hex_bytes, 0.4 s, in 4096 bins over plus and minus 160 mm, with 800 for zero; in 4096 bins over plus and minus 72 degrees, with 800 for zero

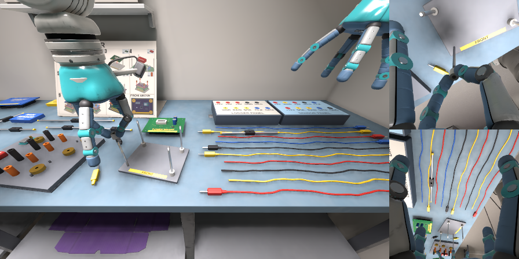R 303 60 302, -18 98 -4, -54 -13 -83, 126, tips 0 -73 123, 72 0 123, 0 72 123, -72 0 123. L -164 154 214, 0 100 0, 99 0 11, 6, tips 0 9 123, 79 0 121, 0 -10 123, -76 0 121. Base. Head 0 34. Camera 266, 0 57 82, 100 0 0

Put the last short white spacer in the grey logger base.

800800800800800800000800800800800800800800800800800800800802803871800800800FFF800800800800800800800800800800800800800800800800800
